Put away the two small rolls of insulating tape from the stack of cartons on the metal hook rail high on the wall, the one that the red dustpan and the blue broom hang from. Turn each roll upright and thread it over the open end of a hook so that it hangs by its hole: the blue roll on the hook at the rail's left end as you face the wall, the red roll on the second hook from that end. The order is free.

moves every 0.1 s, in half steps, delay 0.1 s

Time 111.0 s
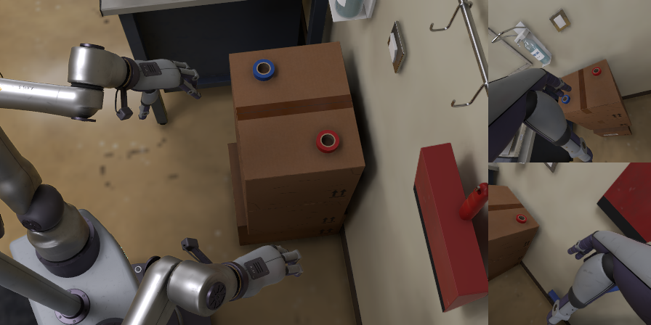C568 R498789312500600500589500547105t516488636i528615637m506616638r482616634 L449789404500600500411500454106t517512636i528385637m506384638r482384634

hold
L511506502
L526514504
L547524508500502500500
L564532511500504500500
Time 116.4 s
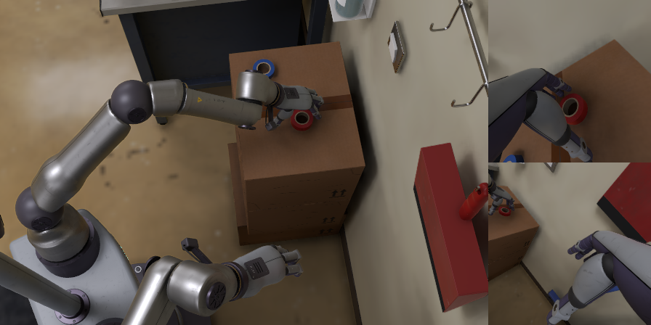C568 R498789312500600500589500546105t516488636i528615637m505616638r482616634 L524869432500600500405500469106t517512636i528385637m505384638r482384634

L500508500
hold
hold
hold
Lt499489501i500498499m500515501
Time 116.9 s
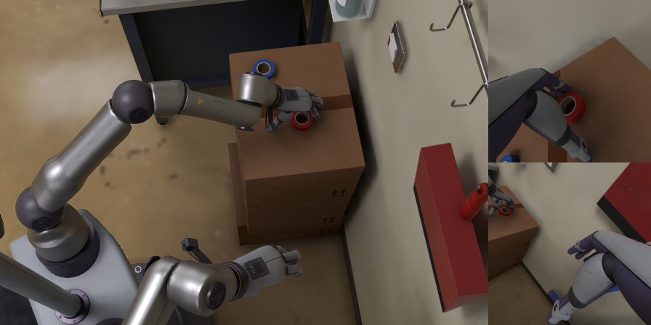C568 R498789312500600500589500546105t516488636i528615637m506616638r482616634 L524871432500600500405500469106t517512636i528385637m506384638r482384634

Lt498480503i499507502m500517501
Lt498462503m500517501
Lt499462500i499508502m500503499
Lt502463497i499506501m500515499
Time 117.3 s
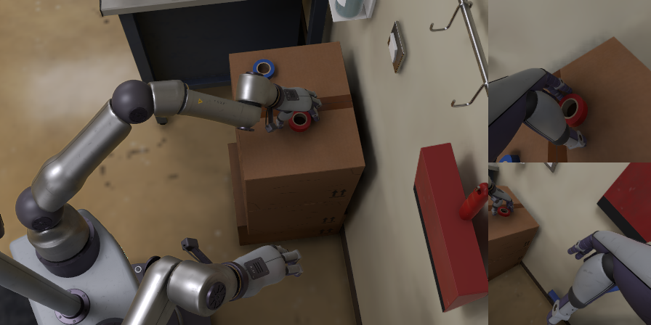C568 R498789312500600500589500546105t516488636i528615637m505616638r482616634 L524870432500600500405500469065t514479639i528392639m505402639r482384634

Lt505464492i499506501
Lt505467491i499506501m500517498
Lt501469491i499507501
Lt498471491i499509501m500519497
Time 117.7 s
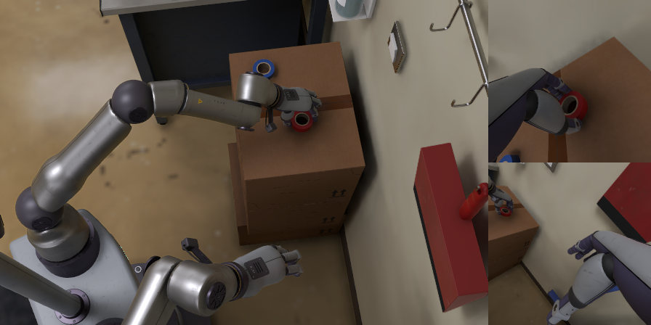C568 R498789312500600500589500546105t516488636i528615637m506616638r482616634 L524870432500600500405500469054t519466639i528394639m505398639r482384634

Lt495472491m500520497
Lt495471490
Li499508501
Ri501510496m500511499r501494500
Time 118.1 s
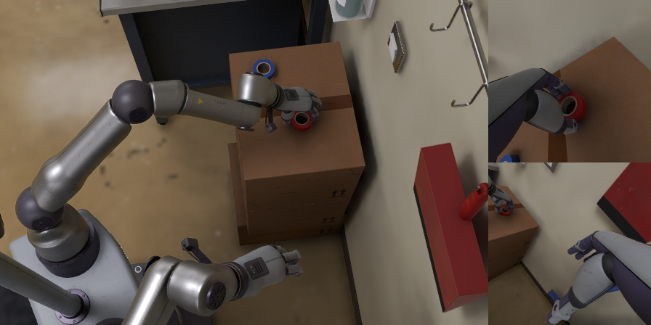C568 R498789312500600500589500546105t516488636i528615637m506616638r482616634 L524870432500600500405500469053t512466639i527396639m506397639r482384634

Rm500517495r501485503
Ri501510496m500517495r502483503
Ri501508496m500517493r502483502
Rm500516492r502483500
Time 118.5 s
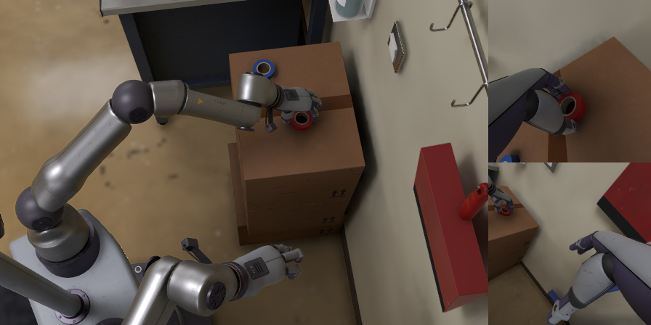C568 R498789312500600500589500546105t516488636i529625633m505633634r484601637 L524870432500600500405500469053t510466638i527396639m505397639r482384634

Rm500515492r502483499
Rm500512494r501483498
Rm500508496r501487497
Rm500506497
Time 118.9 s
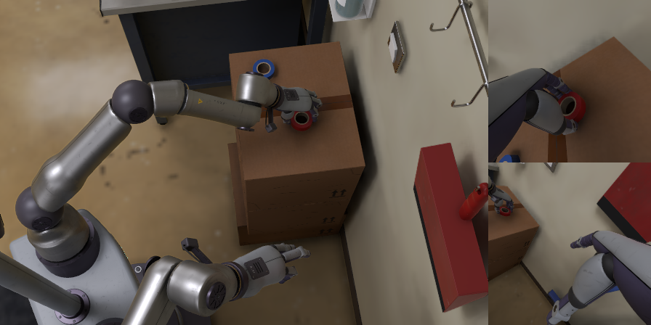C568 R498789312500600500589500546105t516488636i530630631m506652624r486578635 L524870432500600500405500469053t510466638i527396639m506397639r482384634

Rm500506497
Rm500505497
Rm500505497
Rm500505497
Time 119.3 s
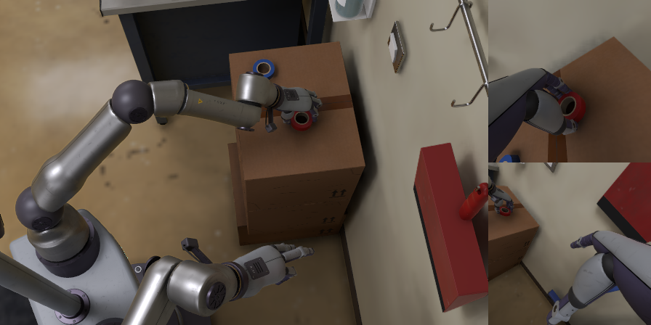C568 R498789312500600500589500546105t516488636i530630631m506657621r486575633 L524870432500600500405500469053t510466638i527396639m506397639r482384634

R501502503m500505497 L500498500
R504510512498496499500m500505497 L500484500
R510520525495490497500m500505496 L499466502500502500500
R515530540493482493500m500506495 L494446501
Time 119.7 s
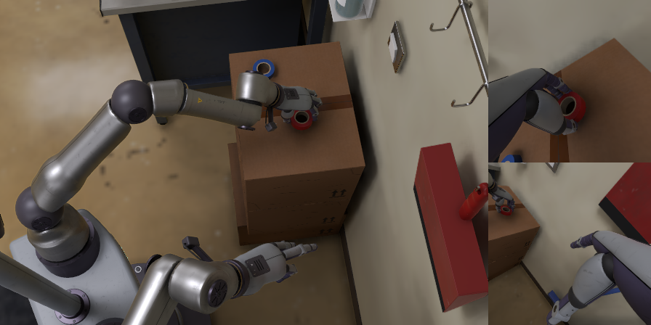C568 R499790314501600499588500548105t516487636i530630631m506664617r486575633 L524868432500600500405500469053t510466638i527396639m506397639r482384634

R518538551494476491500 L488430500500504500500
R518542555495472490500 L479418499500506500500
R519542554494468487500 L471414501500506500500
R518540551497468486500m500501498 L460416504499506502500
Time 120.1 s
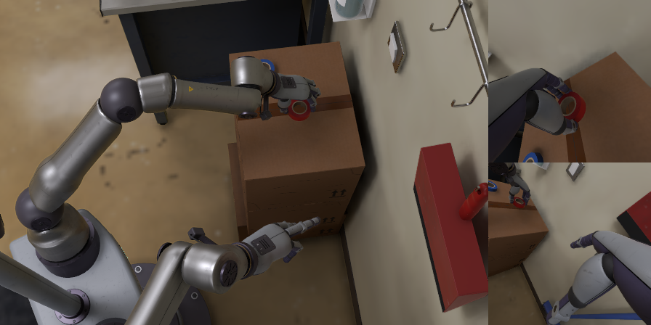C568 R504800326509599494575497566105t517487636i530630631m505669613r486575633 L519850433500600500404501473053t510466638i527396639m506397639r482384634

R516538550498468487500 L455422505499508502500
R516538550499468486500m500501498 L452434506500506500500
R517536545501468484500 L456454503500504500500
R515534544502468485500 L466468502500504500500
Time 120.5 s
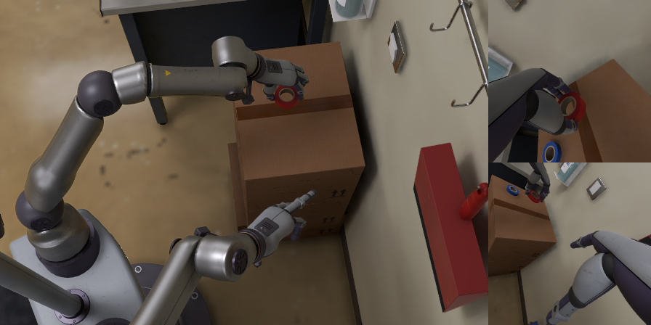C568 R507807336519598496559492580105t517487636i530630631m505670611r486575633 L511837434500600500403500477053t510466638i527396639m505397639r482384634

R515534544502468485500 L477482502
R515534544504468486500 L489492503
R516532543505468484500 L496498502499500502500
R515534544505468484500 L500500500
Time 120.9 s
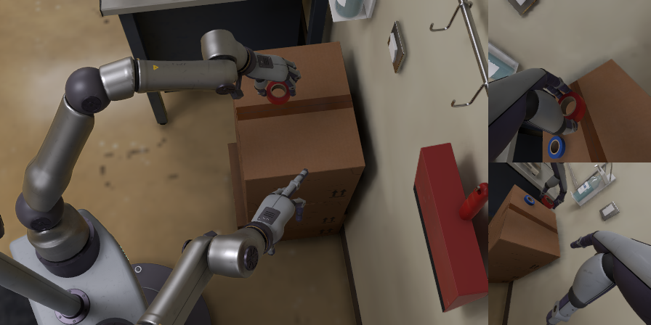C568 R511815347531595505533484593105t517487636i530630631m506670611r486575633 L506834434500600500402500478053t510466638i527396639m505397639r482384634

R513534543507470485500
R514532542509470485500
R516534543509468485500
R515534544510470483500
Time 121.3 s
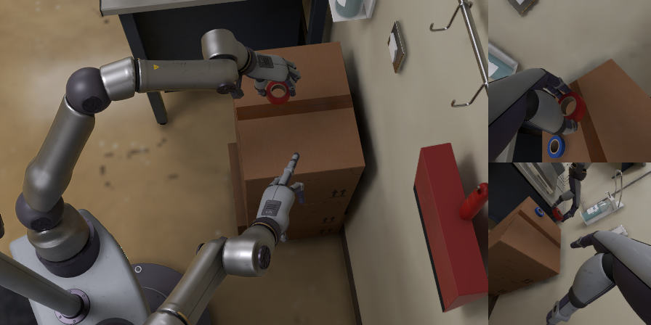C568 R514822356539591517512477597105t517487636i530630631m505670611r486575633 L506834434500600500402500478053t510466638i527396639m505397639r482384634

R517534545512470484500
R517534545514472485500
R518538547515472483500
R517536548516474482500
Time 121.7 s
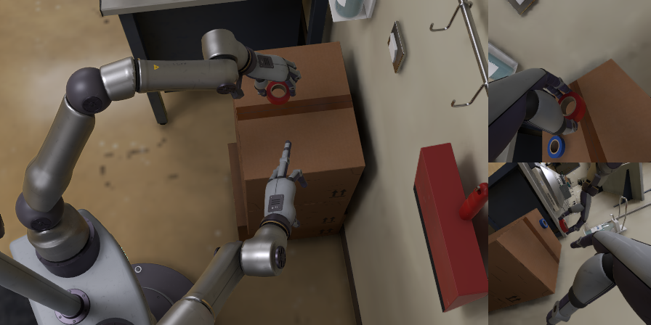C568 R518830368544582536484467593105t517487636i530630631m505670611r486575633 L506834434500600500402500478053t510466638i527396639m505397639r482384634

R518536551518476483500
R517536553519476484500
R519540554521476485500
R518538555522478483500
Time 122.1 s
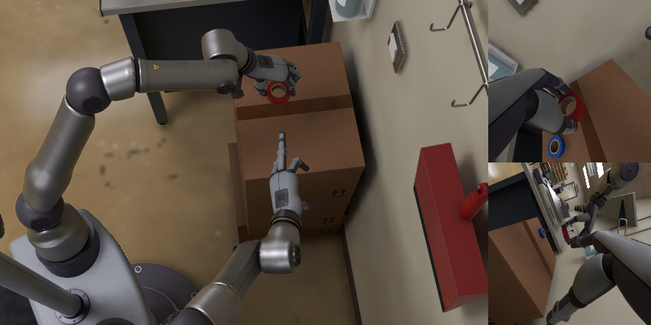C568 R522837380545570555464458583105t517488636i530630631m505670611r486575633 L506834434500600500402500478053t510466638i527396639m506397639r482384634

R517540560522480483500
R517538564525480482500
R516536566525482482500
R512530561522486483500
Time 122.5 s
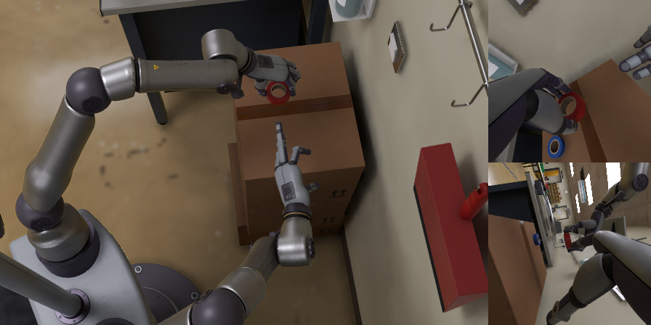C568 R525845394544553572447451569105t517487636i530630631m506670611r486575633 L506834434500600500402500478053t510466638i527396639m506397639r482384634

R508520552517490487500
R505512538512492491500
R500504526509496494500
R500502512505498496500
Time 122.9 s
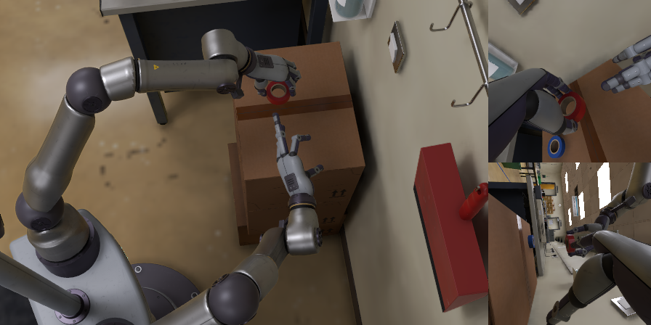C568 R526848402543543580439449561105t517488636i530630631m506670611r486575633 L506834434500600500402500478053t510466638i527396639m506397639r482384634

hold
hold
hold
R497502520499500502500
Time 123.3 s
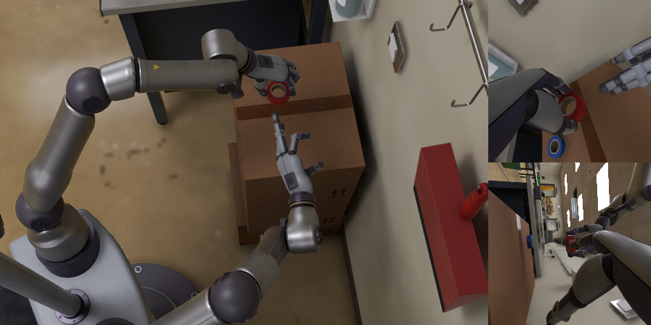C568 R526848403543541580438448559105t517487636i530630631m505670611r486575633 L506834434500600500402500478053t510466638i527396639m506397639r482384634

R493504538
R494504541496500502500
R496504533
R499502532
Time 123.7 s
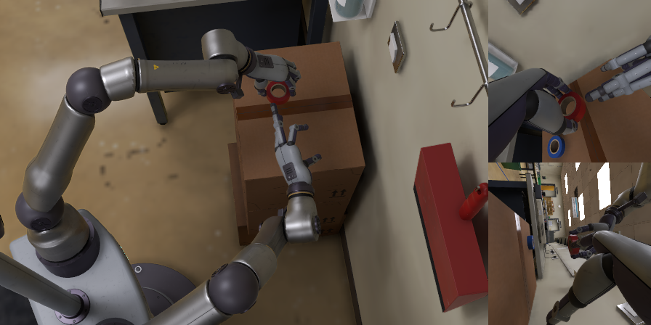C568 R525848410542543580439449560105t517487636i530630631m506670611r486575633 L506834434500600500402500478053t510466638i527396639m505397639r482384634

R497500531499500502500
R498500529
R499500525
R499500521
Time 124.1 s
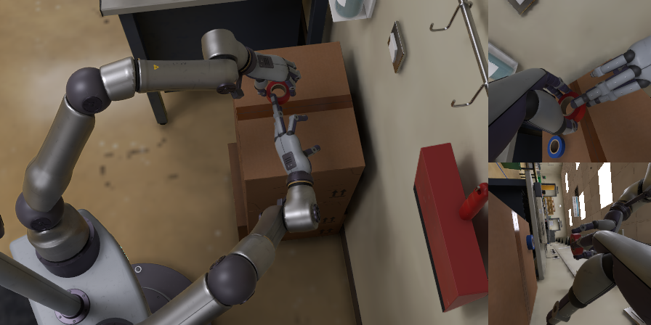C568 R525849417542544579439449561105t517487636i530630631m505670611r486575633 L506834434500600500402500478053t510466638i527396639m505397639r482384634

R499498513
R500496507
R500494504
hold
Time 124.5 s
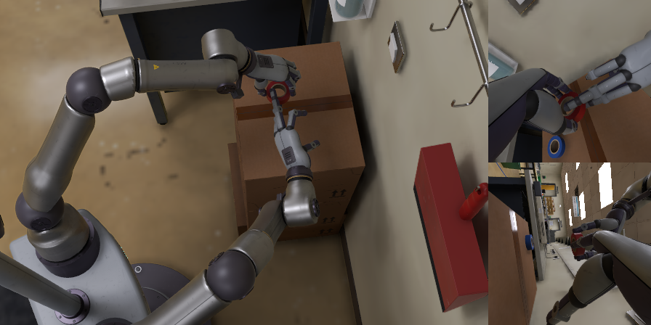C568 R525848419542544579439449561105t517487636i530629631m506670611r486575633 L506834434500600500402500478053t510466638i527396639m506397639r482384634

Ri500502499
Ri500504497
Ri501506496
Ri501507496m500497503
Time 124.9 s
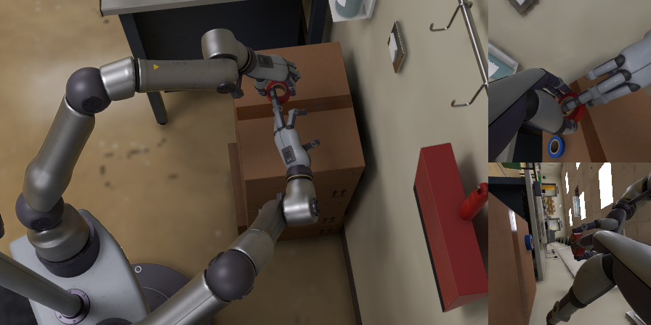C568 R525848420542544579439449561105t517488636i530630631m506670611r486575633 L506834434500600500402500478053t509466638i527396639m505397639r482384634

Ri501507496m500492509
Ri501507496m500491510
Rm500490510
Rm500494505
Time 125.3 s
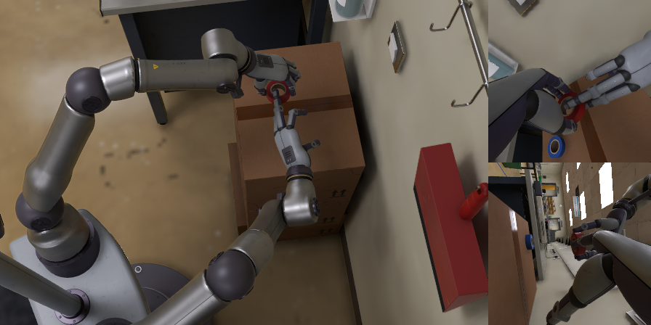C568 R525848420542544579439449561105t517487636i530633629m506662620r486575633 L506833434500600500402500478053t509466638i527396639m506397639r482384634

Rm500498501
Ri500504497m500498501
Rm500495503
Ri500503498m500492506
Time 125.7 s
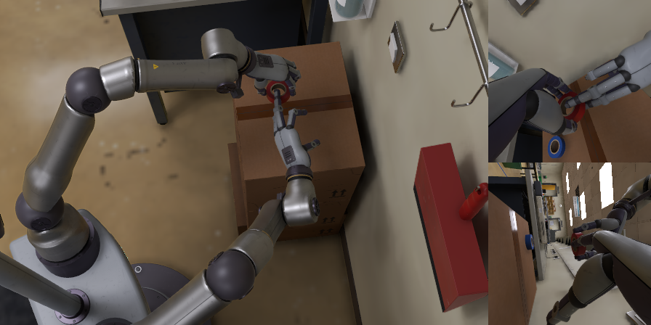C568 R525848420542544579439449561105t517488636i530633629m505659622r486575633 L506833434500600500402500478053t509466638i527396639m506397639r482384634

Ri500499501m500489508
Ri499494504m500485510
Ri499494503m500484510
Ri499495502m500484509
